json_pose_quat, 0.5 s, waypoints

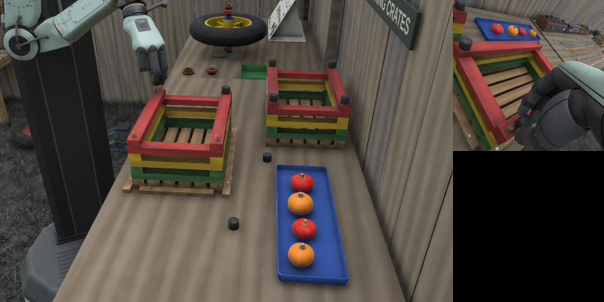R 288 233 1032, 0 0 -100, 100 2 0, 16, tips 20 37 149, 31 73 150, 8 72 149, -13 51 69. Base. Camera 1414 -59 1483, -78 35 -52, 41 91 0
{"arm": {"position": [0.288, 0.233, 1.032], "rotation": [0.000, 0.699, 0.715, 0.002], "gripper": 0.016, "thumb": [0.020, 0.037, 0.149], "index": [0.031, 0.073, 0.150], "middle": [0.008, 0.072, 0.149], "ring": [-0.013, 0.051, 0.069]}, "base": [0.000, 0.000, 0.000]}

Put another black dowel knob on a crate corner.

{"arm": {"position": [0.285, 0.240, 1.023], "gripper": 0.001, "thumb": [0.021, 0.044, 0.147], "index": [0.030, 0.067, 0.148], "middle": [0.008, 0.071, 0.149], "ring": [-0.014, 0.051, 0.069]}}
